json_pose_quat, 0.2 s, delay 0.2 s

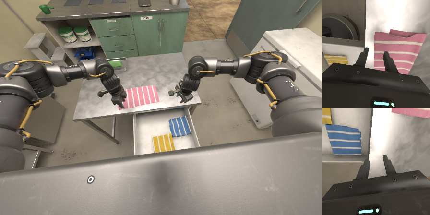R 517 -181 923, 24 5 -97, 89 39 24, 39. L 538 195 900, 0 0 -100, 100 -8 0, 43. Base. Head -7 60. Camera 116 -9 1535, 49 -6 -87, -12 -99 0
{"right": {"position": [0.517, -0.181, 0.923], "rotation": [0.085, 0.544, 0.830, 0.088], "gripper": 0.039}, "left": {"position": [0.538, 0.195, 0.900], "rotation": [0.002, 0.734, 0.679, -0.001], "gripper": 0.043}, "base": [0.000, 0.000, 0.000], "head": [-0.122, 1.050]}

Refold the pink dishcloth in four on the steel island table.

{"right": {"position": [0.539, -0.125, 0.918], "rotation": [0.038, 0.594, 0.801, 0.068]}, "left": {"position": [0.535, 0.195, 0.896], "rotation": [0.002, 0.709, 0.705, -0.001], "gripper": 0.040}}
